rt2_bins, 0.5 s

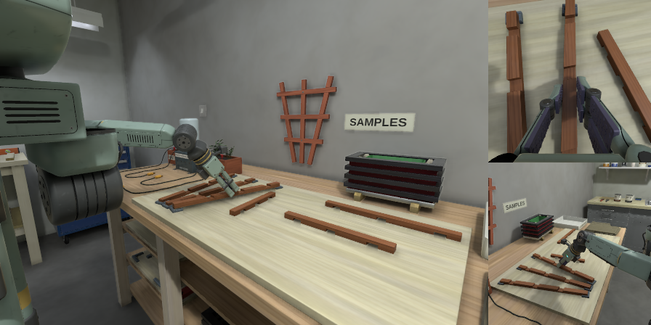R 684 117 54, 60 -13 -79, -21 -98 0, 21. Base. Camera 144 -514 311, 68 70 -19, 71 -70 -2

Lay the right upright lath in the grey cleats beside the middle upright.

0 128 127 122 128 128 128 255 128 128 128
